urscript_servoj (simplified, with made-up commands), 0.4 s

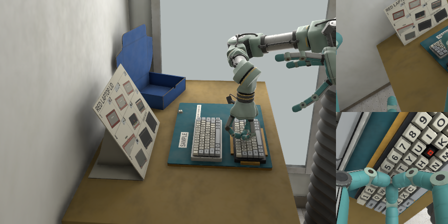R joints 66 55 -78 122 -142 109 59, 406 -257 52, 2 0 -100, -89 46 -2, 5, tips 0 -12 132, 8 5 131, -9 5 131. L joints 95 46 -71 138 -147 71 -46, 487 41 400, 68 -63 -37, -67 -74 5, 142, tips 0 82 147, 71 -41 147, -71 -41 147. Torso joints 385. Camera 1205 838 802, -38 -82 -43, -90 43 -2
right: servoj([1.1474, 0.9559, -1.3677, 2.1327, -2.4859, 1.9043, 1.0213])
right: rq_move(246)
right: set_thumb([0.000, -0.012, 0.132])
right: set_index([0.008, 0.005, 0.131])
right: set_middle([-0.009, 0.005, 0.131])
left: servoj([1.6535, 0.8112, -1.2407, 2.4082, -2.5632, 1.2406, -0.7974])
left: rq_move(0)
left: set_thumb([0.000, 0.082, 0.147])
left: set_index([0.071, -0.041, 0.147])
left: set_middle([-0.071, -0.041, 0.147])
set_torso([0.385])

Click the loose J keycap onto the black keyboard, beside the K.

right: servoj([1.1932, 1.1871, -1.4434, 2.1998, -2.5677, 1.7086, 0.5574])
right: rq_move(211)
right: set_thumb([0.000, -0.021, 0.133])
right: set_index([0.017, 0.010, 0.133])
right: set_middle([-0.017, 0.010, 0.133])
left: servoj([1.6545, 0.8116, -1.2403, 2.4120, -2.5658, 1.2431, -0.7953])
